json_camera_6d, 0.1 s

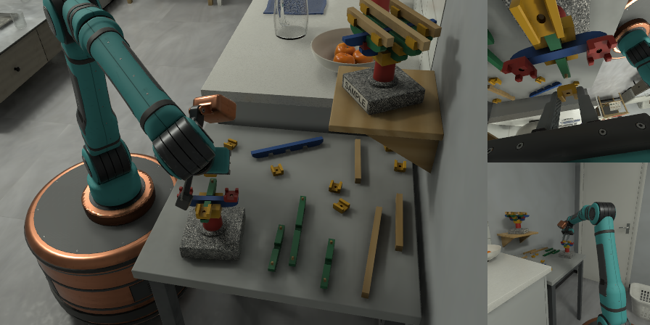R -71 12 992, 13 16 98, -99 -2 13, 27. Base. Camera 805, -7 -77 -64
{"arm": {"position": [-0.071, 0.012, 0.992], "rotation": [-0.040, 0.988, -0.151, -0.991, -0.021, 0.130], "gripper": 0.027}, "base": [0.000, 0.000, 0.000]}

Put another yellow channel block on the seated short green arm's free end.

{"arm": {"position": [-0.072, 0.014, 0.993], "rotation": [-0.040, 0.987, -0.153, -0.992, -0.020, 0.128], "gripper": 0.000}, "base": [0.000, 0.000, 0.000]}
